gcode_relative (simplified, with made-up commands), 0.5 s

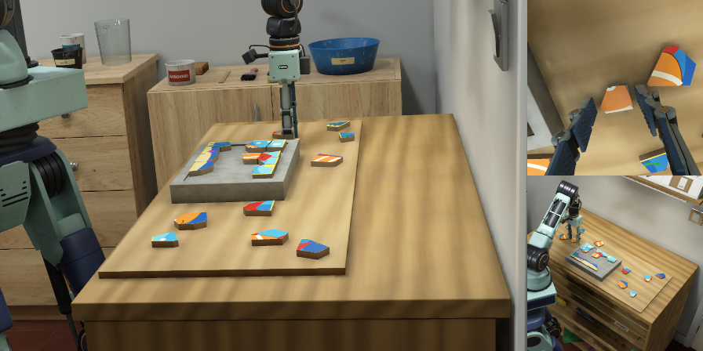R 367 476 40, -1 0 -100, -51 86 0, 55. Base. Camera 1460 -954 491, -61 74 -29, 78 62 -7

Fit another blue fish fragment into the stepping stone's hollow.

G91 G1 X0.7 Y-0.5 Z-0.3 A0.0 B0.0 C0.0 S32.0
